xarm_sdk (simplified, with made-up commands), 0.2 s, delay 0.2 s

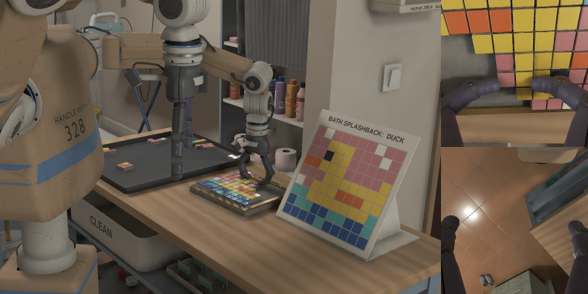R 336 -269 358, 0 0 -100, 0 100 0, 126, tips 0 -74 146, 0 74 147. L 452 457 27, -1 0 -100, -71 71 0, 32, tips 0 26 130, 0 -23 131. Base. Camera 450 -1216 688, -5 95 -32, 100 6 1
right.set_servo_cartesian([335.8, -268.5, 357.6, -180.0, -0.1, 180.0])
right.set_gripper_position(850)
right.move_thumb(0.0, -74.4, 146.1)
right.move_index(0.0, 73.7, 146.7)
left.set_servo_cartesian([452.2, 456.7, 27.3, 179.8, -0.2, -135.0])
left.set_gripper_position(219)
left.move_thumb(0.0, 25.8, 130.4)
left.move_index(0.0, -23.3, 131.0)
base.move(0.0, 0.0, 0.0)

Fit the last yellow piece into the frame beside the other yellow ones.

right.set_servo_cartesian([335.9, -268.7, 357.5, -179.9, -0.1, 180.0])
right.move_index(0.0, 73.6, 146.8)
left.set_servo_cartesian([452.1, 456.7, 27.4, 179.8, -0.2, -135.0])
left.set_gripper_position(285)
left.move_thumb(0.0, 30.4, 130.3)
left.move_index(0.0, -28.7, 130.9)
base.move(-0.1, 0.1, 0.0)
